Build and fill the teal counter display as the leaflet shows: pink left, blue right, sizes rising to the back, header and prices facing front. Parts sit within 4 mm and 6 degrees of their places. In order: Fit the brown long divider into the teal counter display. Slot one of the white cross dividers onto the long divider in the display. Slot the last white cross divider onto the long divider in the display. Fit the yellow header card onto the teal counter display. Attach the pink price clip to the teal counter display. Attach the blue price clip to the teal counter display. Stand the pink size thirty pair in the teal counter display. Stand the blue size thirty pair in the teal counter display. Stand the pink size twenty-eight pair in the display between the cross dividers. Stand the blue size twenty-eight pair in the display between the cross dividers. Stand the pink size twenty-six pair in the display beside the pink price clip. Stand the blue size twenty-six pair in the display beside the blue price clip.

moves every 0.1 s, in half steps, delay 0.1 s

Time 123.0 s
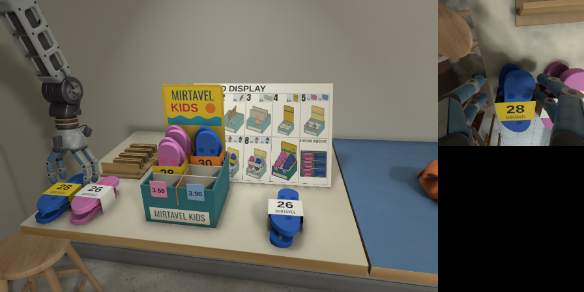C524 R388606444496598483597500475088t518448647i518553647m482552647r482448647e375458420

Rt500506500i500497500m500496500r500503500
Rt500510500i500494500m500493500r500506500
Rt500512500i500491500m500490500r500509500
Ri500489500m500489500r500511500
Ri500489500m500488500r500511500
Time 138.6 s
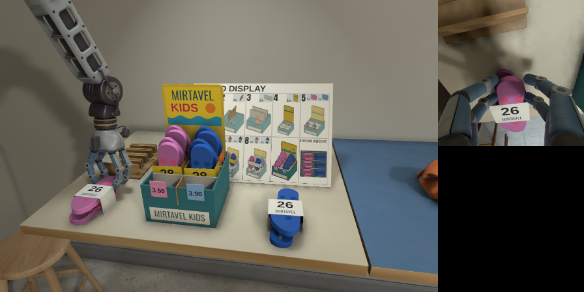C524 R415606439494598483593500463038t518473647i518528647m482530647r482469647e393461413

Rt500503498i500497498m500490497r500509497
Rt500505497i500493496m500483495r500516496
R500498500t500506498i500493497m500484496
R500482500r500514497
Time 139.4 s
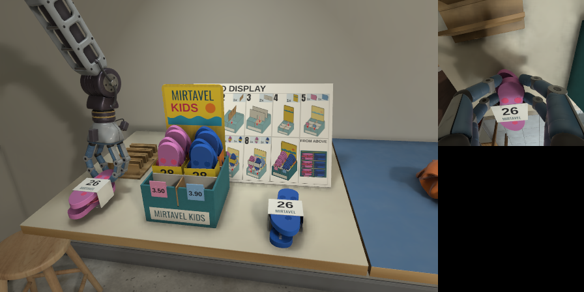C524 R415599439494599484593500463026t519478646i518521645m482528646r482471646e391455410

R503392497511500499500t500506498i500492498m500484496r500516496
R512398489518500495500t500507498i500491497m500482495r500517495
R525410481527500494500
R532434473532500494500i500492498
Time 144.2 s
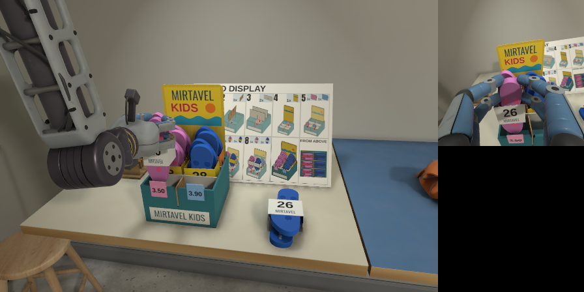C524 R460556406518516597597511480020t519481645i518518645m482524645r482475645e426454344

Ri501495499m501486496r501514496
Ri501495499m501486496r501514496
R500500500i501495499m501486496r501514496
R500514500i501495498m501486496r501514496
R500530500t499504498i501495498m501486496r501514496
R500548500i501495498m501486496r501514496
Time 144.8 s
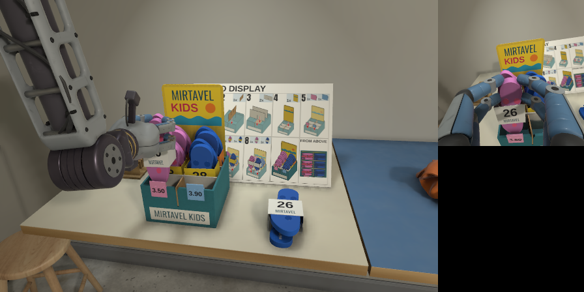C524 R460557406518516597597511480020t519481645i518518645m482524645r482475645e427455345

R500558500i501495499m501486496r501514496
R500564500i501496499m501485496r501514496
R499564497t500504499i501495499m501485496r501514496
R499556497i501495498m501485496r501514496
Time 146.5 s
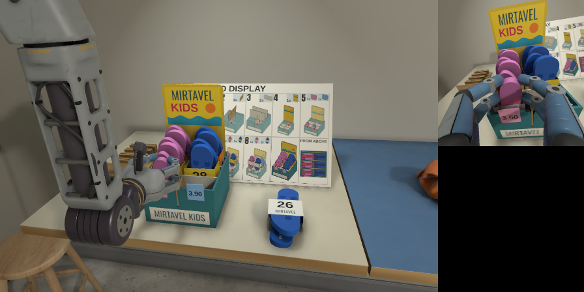C524 R460580406518516597597511480023t519480645i518519645m482526646r482473646e439476345

Rt500497500i500502500m500502500r500498500
Rt500491500i500509500m500507500r500494500
Rt500488501i500517500m500511500r500489500
Rt500487501i500516501m500512500r500488500
Rt500489501i500512501m500510501r500490501
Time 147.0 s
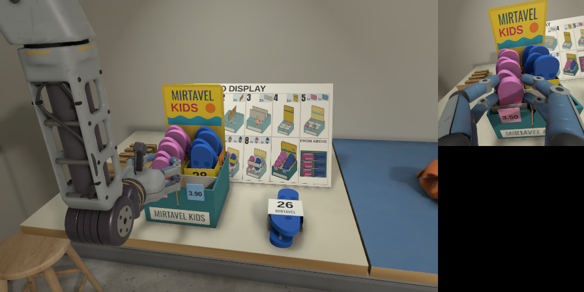C524 R460580406518516597597511480046t519469646i518531646m482534646r482464646e439476345

Rm500505501r500495501
Rm500501500r500499500
Rt500498500r500501500
Ri500501500r500502500
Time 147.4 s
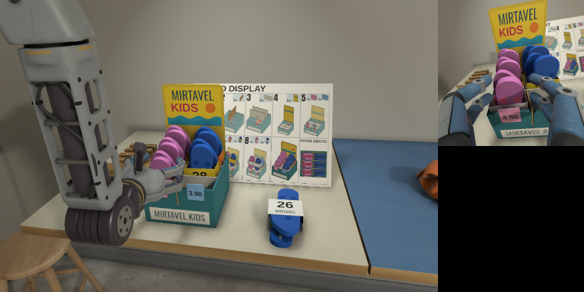C524 R460580406518516597597511480063t519461646i518539647m482541647r482458647e439476345

hold
hold
R499496489t500499500i500502500m500502500r500499500
R497492476
R495486463t500499500
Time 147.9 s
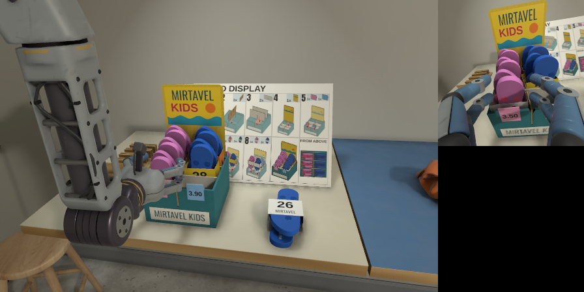C524 R460580405518516597597511480066t519459646i518541647m482541646r482459647e438476344

R493484458
R493486462
R497490472
R499496485
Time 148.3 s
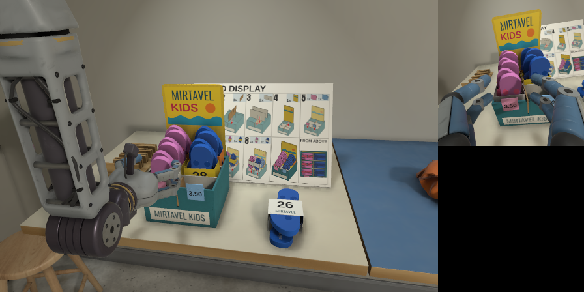C524 R459577397518516597597511480067t519458646i518542647m482542646r482458647e437473337

hold
hold
hold
B502499500
B509496500
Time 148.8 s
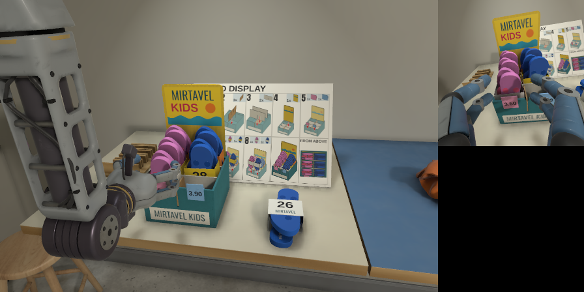C524 R459576395518516597597511480067t519458646i518542647m482542646r482458647e437472335

R500500500 B522489500
B535482501
B543479501
B541480501
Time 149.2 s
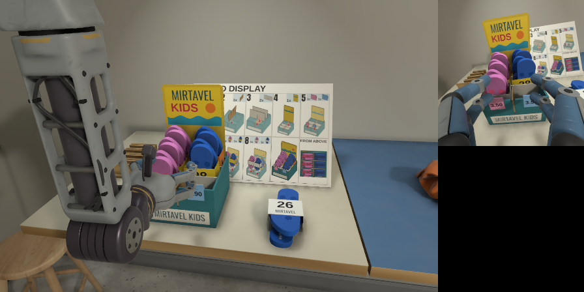C524 R470576393518516597597511480067t519458646i518542647m482542646r482458647e446472333

B530484500
B515492500
hold
hold
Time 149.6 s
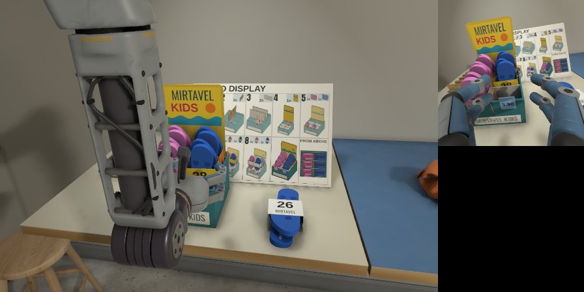C524 R482576391518516597597511480067t519458646i518542647m482542646r482458647e461472331

hold
hold
hold
R508500502493500502500
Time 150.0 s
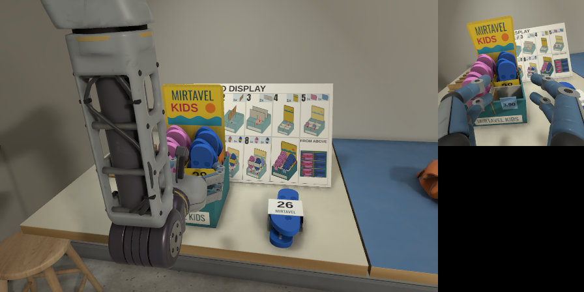C524 R481576391518516597597511480067t519458646i518542647m482542646r482458647e460472331

R518498508487500502500
R529496514478500503500
R539498517471500505500
R544496519467500506500
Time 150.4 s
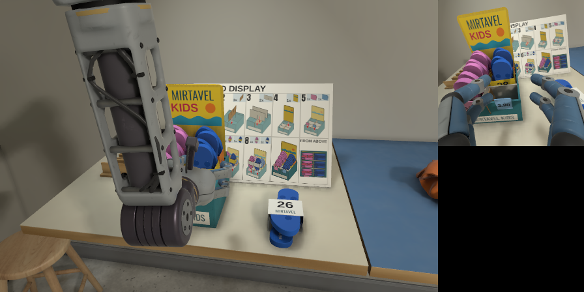C524 R486576393517528595597511479067t519458646i518542647m482542646r482458647e458467333

R548496520464500507500
R548494520462502507500
R549494523462502507500
R549496523462500507500
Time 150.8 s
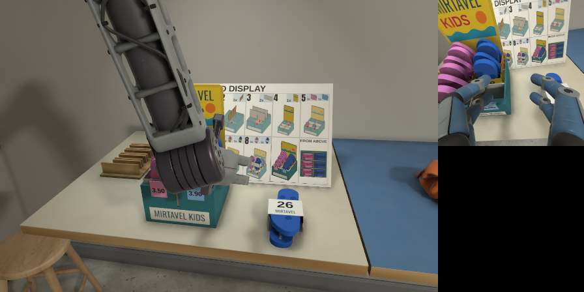C524 R496576397515552584597510476067t519458646i518542647m482542646r482458647e452457340

R549498523462500507500
R548498522465500505500
R548500522465502505500
R546502521467502506500
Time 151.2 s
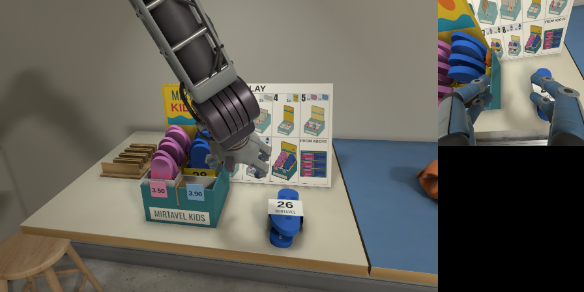C524 R506577401511573567596509474067t519458646i518542647m482542646r482458647e447453348

R541502522469500505500
R540506519471500505500
R538508519471502505500
R537508521471502505500
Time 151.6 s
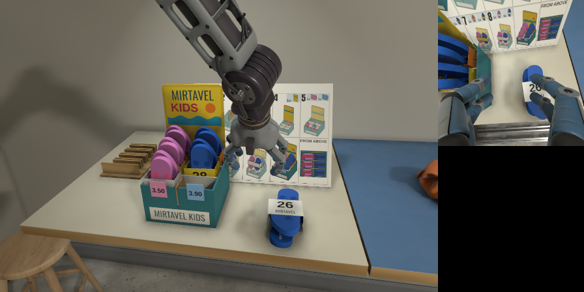C524 R515578404508587549596507472067t519458646i518542647m482542646r482458647e447454356

R537508521469500505500
R543510523467500504500
R545512523467500506500
R547514524465500505500
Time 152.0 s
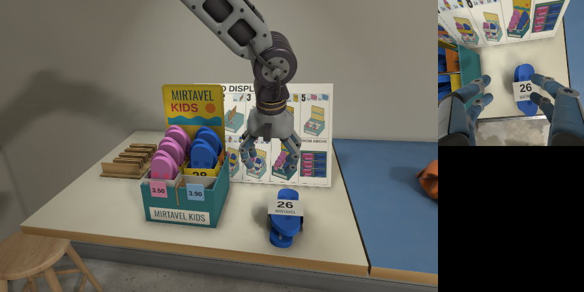C524 R524580408505596528596504471067t519458646i518542647m482542646r482458647e449462364

R548516522465500505500
R544518521467502506500
R537522516471502505500
R523528512480500502500
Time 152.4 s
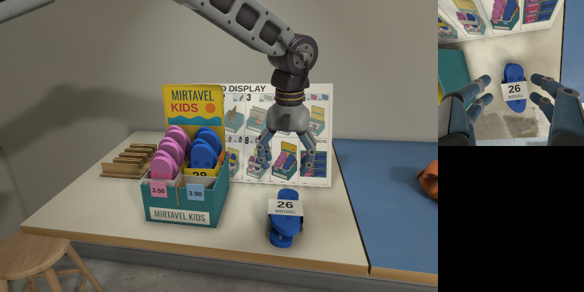C524 R534584412499600501595501470067t519458646i518542647m482542646r482458647e456484376

R513532506490500499500
R503522503496500499500
R499508502
hold
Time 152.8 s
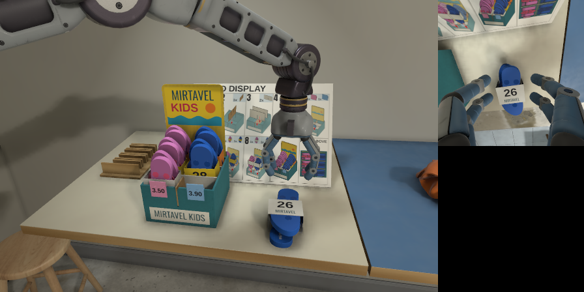C524 R536589413499600496595500470067t519458646i518542647m482542646r482458647e457491378

hold
hold
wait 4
R500520500
R500542500
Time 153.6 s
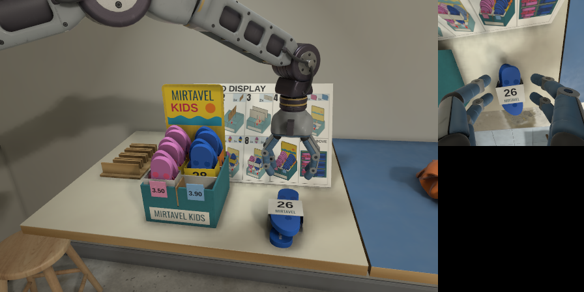C524 R536589413499600497595500470067t519458646i518542647m482542646r482458647e457490378

R500562500
R500568500
R500562500
R499546502
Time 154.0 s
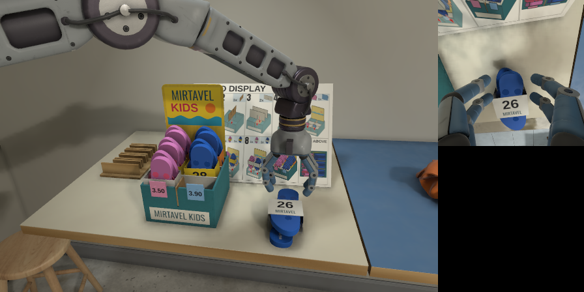C524 R536602413499600496595500470067t519458646i518542647m482542646r482458647e458498379

R499524502
R500510500
hold
hold
Rt500502500i500498500m500498500r500502500
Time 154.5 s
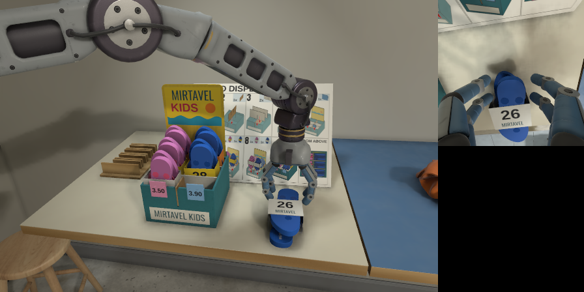C524 R536607413499600497595500470067t519458646i518542647m482542646r482458647e459503379

Rt500505500i500495500m500495500r500505500
Rt500508500i500491500m500491500r500509500
Rt500510500i500489500m500489500r500511500
Rt500511500i500489500m500489500r500511500
Rt500511500i500489500m500489500r500511500
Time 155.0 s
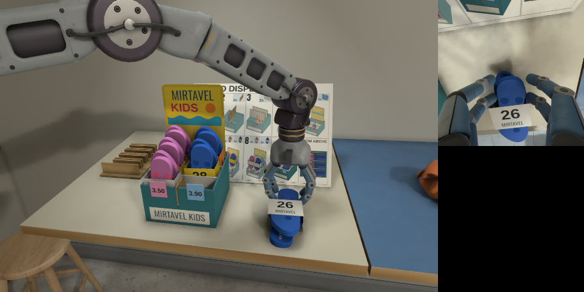C524 R536607413499600497595500470047t519468646i518532647m482532646r482468647e459503379

Rt500511500i500489500m500501500r500499500
Rt499500500i500499500m500497499r500503499
Rt500502498i500495498m500490497r500511497
Rt500505497i500491496m500484496r500515496
R500496500i500492497m500486497
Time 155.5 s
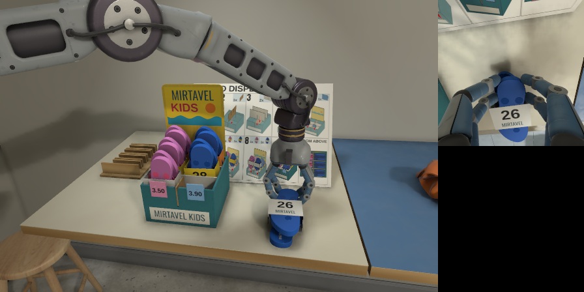C524 R536607413499600497595500470031t518476646i518523646m482530646r482470646e459503379

R500480500r500513497
R499458497502500501500t500504499r500513497
R497432489511500499500i500495499
R495412475520500496500i500494499m500487497r500514497
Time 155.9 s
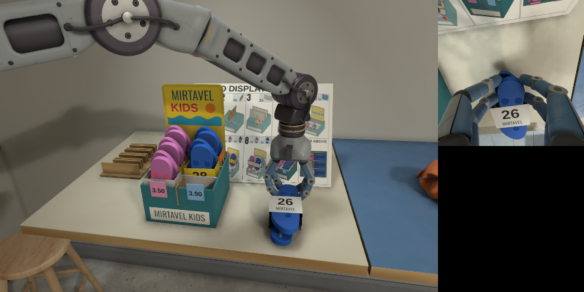C524 R536602413499600497595500470028t519478645i518521645m482529646r482471646e459499379

R493400462527502494500t500505499i500493498m500486496r500515496
R491400457533502494500t500506499i500491498m500484496r500516496
R485406455538500493500t500506498i500491497r500517495
R479416455538500493500
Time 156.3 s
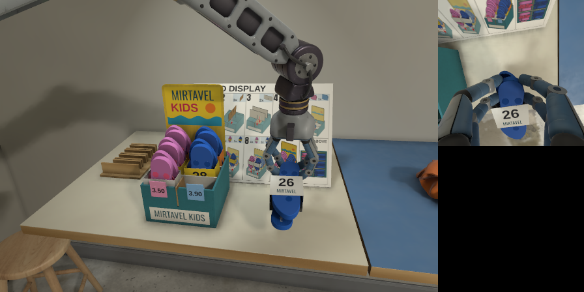C524 R534583407503599516595502469025t519479645i518520645m482528646r482473646e455474368

R469430460538500493500
R461442466538500493500i500492498
R451456471538500493500
R443466475537500495500
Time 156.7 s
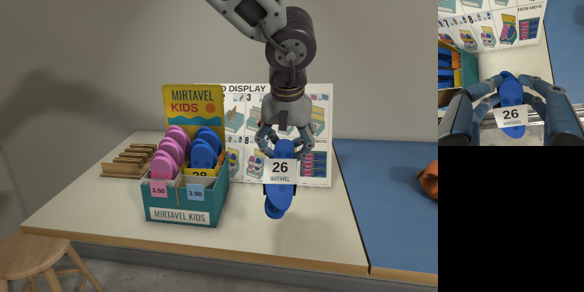C524 R528567399509590543595505470023t519480644i518519644m482526646r482474646e448455355

R440470476537500495500
R440470476538500493500
R439472476538500493500m500486496
R438472478538500493500r500514496
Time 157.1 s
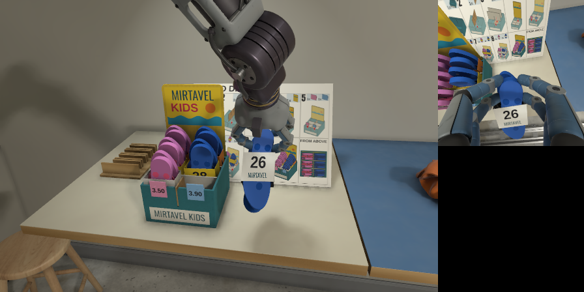C524 R515560395514574566596508471022t519480644i518519645m482526646r482475646e442445345

R440472478538500493500
R440472478538500493500i500494498
R439472480539500492500
R439474486540498492500
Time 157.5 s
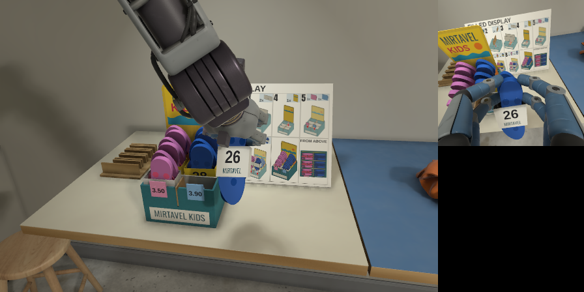C524 R501552390518549585596510473022t519480644i518518645m482525646r482475646e439441335

R438484503540498494500
R441494521538500493500
R443504540536500493500t500504499
R450512551533500494500
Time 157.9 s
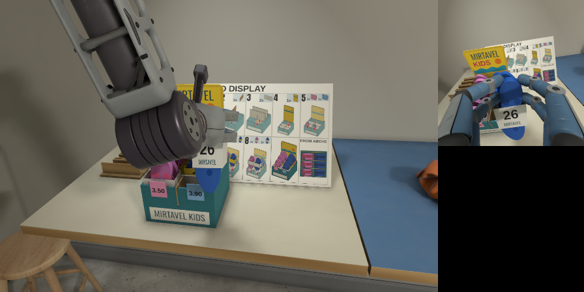C524 R490548392521526594596511476022t519480644i518518645m482525646r482475646e442444333

R461514548527500496500
R474512536518500495500
R485506520511498497500
hold
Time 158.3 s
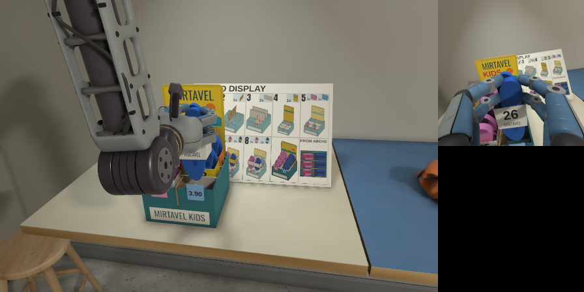C524 R481550401522506597597512478022t519481644i518518645m482525646r482475646e449453339

hold
hold
hold
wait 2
R502508501497500501500
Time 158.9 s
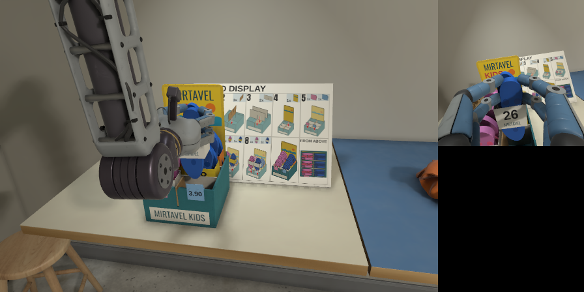C524 R481550402521504598597512479021t519481644i518518645m482525646r482475646e450455340

R502516501496502501500
R502520501
R502520501497500501500
R502520501497500501500
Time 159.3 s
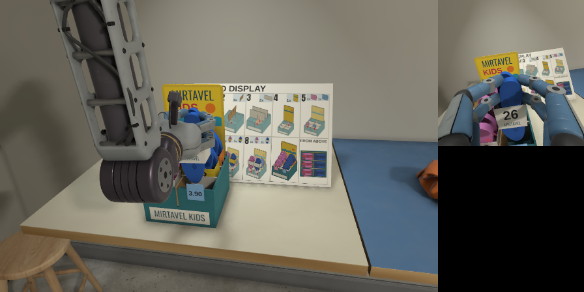C524 R481553402522506597597512478021t519481644i518518645m482525646r482475646e451456340

R500516500
hold
hold
hold
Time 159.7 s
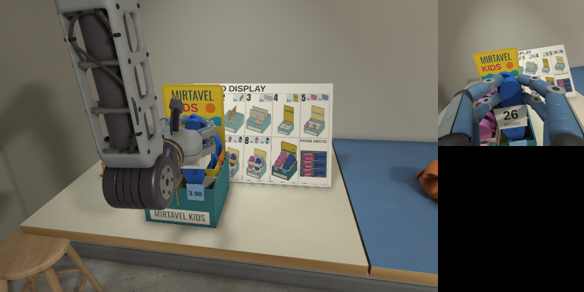C524 R481556402522507597597512478021t519481644i518518645m482525646r482475646e452458340

R500516500
R500532500
R502550501
R500560500
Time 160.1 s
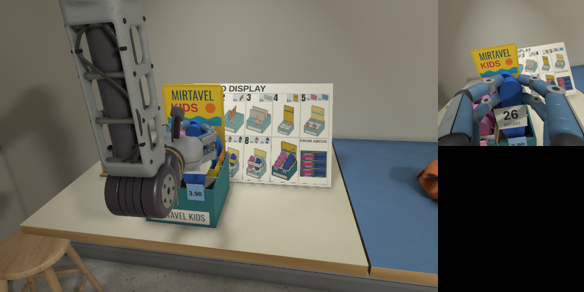C524 R481562402522507597597512478021t519481644i518518645m482525646r482475646e456464340

R501566498
R499562497m501486496
R499554497
R498542499r501514496
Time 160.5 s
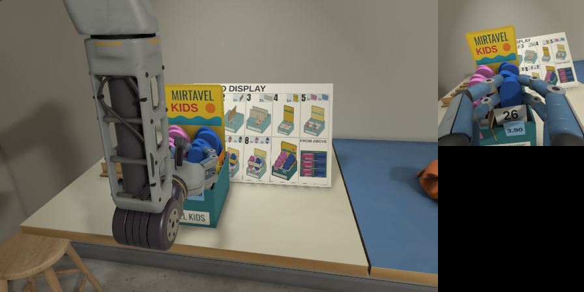C524 R481574402522507597597512478021t519481644i518518645m482525646r482475646e461474341

R500530500t499503500
R500520500i501495499
R500510500
Rt500503499i501495499
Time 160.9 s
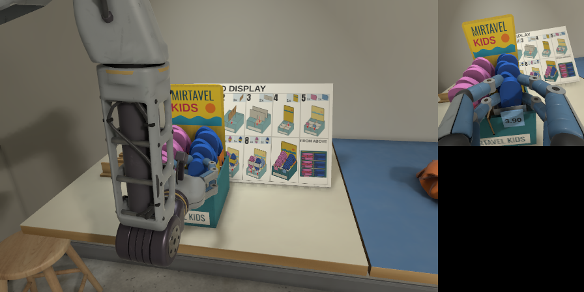C524 R481580402522507597597512478022t518480645i518518645m482525646r482475646e464481341

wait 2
Rt500502499i500497499m500493498r500507498
Rt499500500i500499500m500500501r500501500
Rt500499500i500501500m500501500r500499500
R500502500t500499500i500501500
Rt500499500i500501500m500500499r500499500
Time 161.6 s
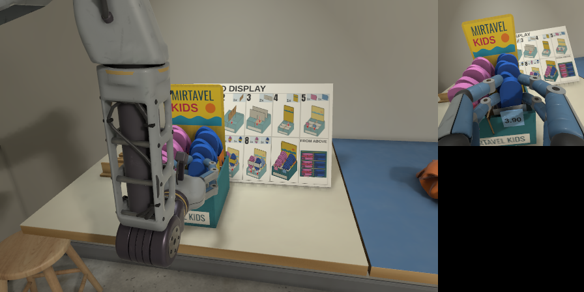C524 R481580402522507597597512478024t518479645i518520645m482526646r482473646e464481341

Rt500499500i500501500m500501500
Rt500494500i500505500m500504500r500496500
Rt500489501i500513500m500510500r500491500
Rt500487501i500516501m500513500r500487500
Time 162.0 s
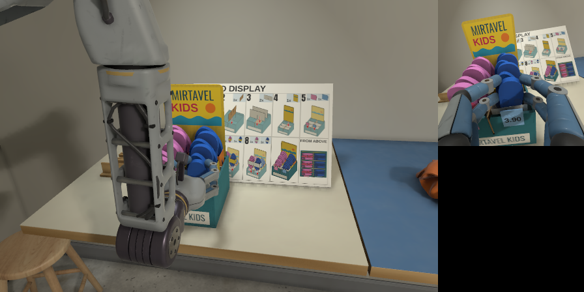C524 R481580402522507597597512478032t518475645i518523645m482529646r482470646e464481341

Rt500487501i500515501m500512500r500488500
Rm500506500r500493500
Rr500498500
Rm500499500r500501500
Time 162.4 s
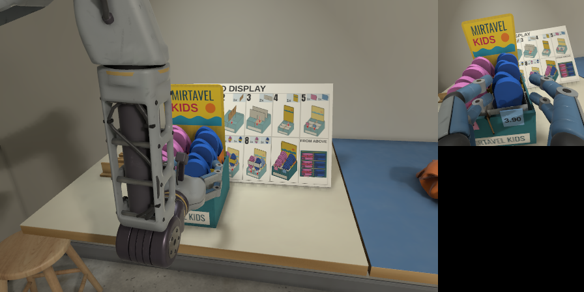C524 R481580402522507597597512478063t518461647i518540647m482541646r482458646e464481341

hold
hold
hold
R497496484
R492492466
